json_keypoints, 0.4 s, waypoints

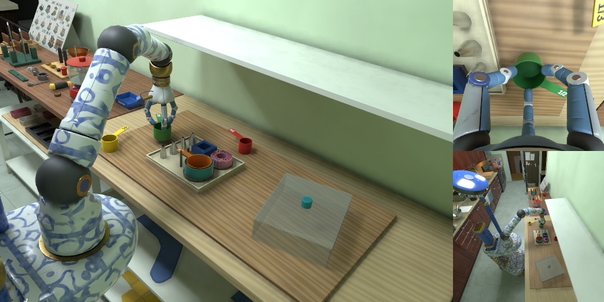R 546 269 943, 0 0 -100, 49 87 0, 48, tips 0 -30 146, 29 16 146, -28 16 146. Base. Camera -216 -694 1585, 65 55 -52, 68 -73 6
{"arm": {"points": [546.2, 268.6, 1063.0, 529.1, 239.3, 943.0, 562.7, 298.4, 943.1], "thumb": [0.0, -30.2, 146.2], "index": [29.0, 16.2, 146.3], "middle": [-28.5, 15.9, 146.2]}, "base": [0.0, 0.0, 0.000]}

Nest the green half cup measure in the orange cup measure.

{"arm": {"points": [519.9, 160.0, 1132.8, 512.3, 135.9, 1012.5, 526.6, 187.2, 1013.1], "thumb": [0.0, -22.4, 143.9], "index": [17.2, 10.1, 142.2], "middle": [-16.7, 9.9, 142.2]}}
